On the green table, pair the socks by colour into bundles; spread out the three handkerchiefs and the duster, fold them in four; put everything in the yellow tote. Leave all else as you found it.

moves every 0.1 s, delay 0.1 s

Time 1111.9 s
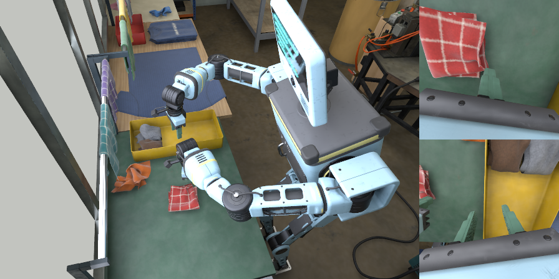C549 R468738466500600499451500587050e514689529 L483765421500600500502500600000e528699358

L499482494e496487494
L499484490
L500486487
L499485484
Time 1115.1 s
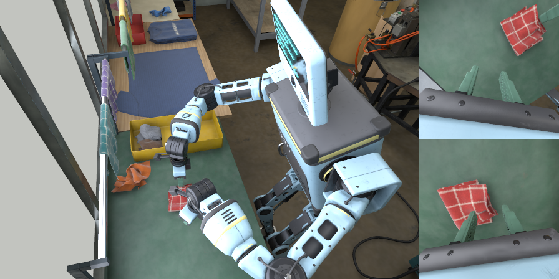C549 R475758416500600500488500599050e501702489 L488735362482597514562500578047e549687298

R501527494 L497495490505509506500
R500523496 L498496493504507504500
R500517498 L498497496503505503500
R500509499 L499498498
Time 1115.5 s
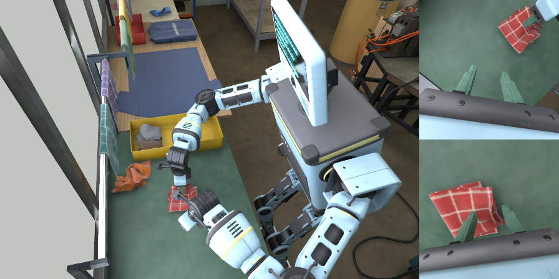C549 R475769413500600500488500599050e502707485 L487733358477595523571500570047e555686292

L500500499501501500503
L500500500500500500500
hold
hold
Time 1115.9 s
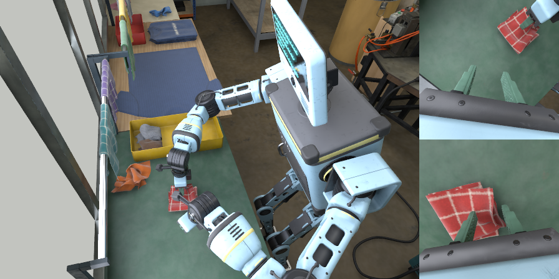C549 R475770413500600500488500599050e502708485 L487733358476594524572500569050e556687291

hold
R500501501498500500500
R500503501497500500500
R500504500497500499500e500500505
R500504500497500499500
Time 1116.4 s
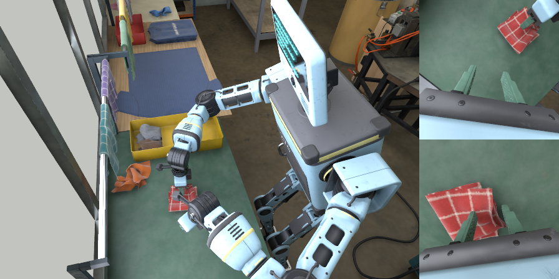C549 R476771413500600498488502599050e503709486 L487733358476594524572500569050e556687291

hold
hold
hold
hold
